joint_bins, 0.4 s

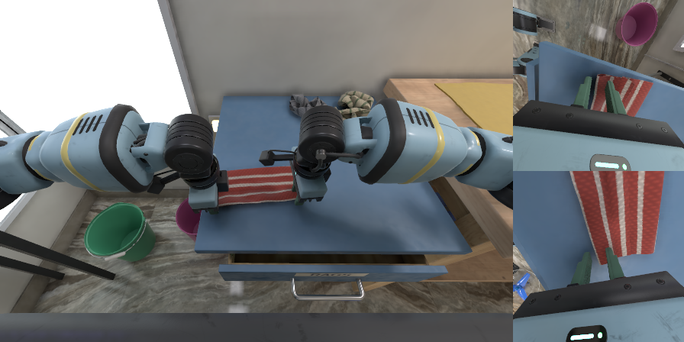R joints 110 32 -87 112 -103 90 -15, 466 -103 145, 7 1 -100, 99 9 7, 27. L joints 110 32 -87 116 77 -91 -1, 442 103 145, 6 0 -100, 99 10 6, 26. Torso joints 356. Base. Head 0 52. Camera 207 0 570, 62 0 -79, 0 -100 0

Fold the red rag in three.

134 131 134 142 141 138 138 63 137 129 131 141 142 122 140 61 127 128 128 128 128 128
